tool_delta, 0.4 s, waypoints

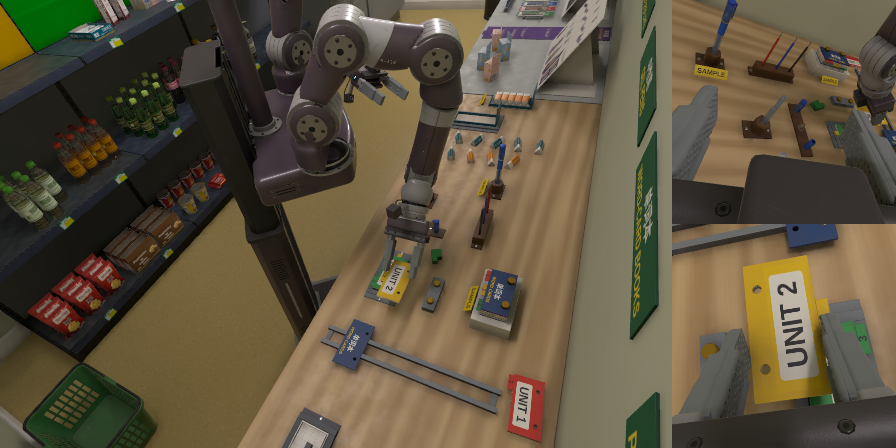R 20 737 557, -33 70 -63, -89 0 46, 53. L 62 555 1020, 59 29 -75, -68 -33 -66, 94. Base. Camera 813, -12 71 70, 98 17 0

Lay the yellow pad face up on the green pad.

R456535480499500500492 L500499499500500500500 B500500500
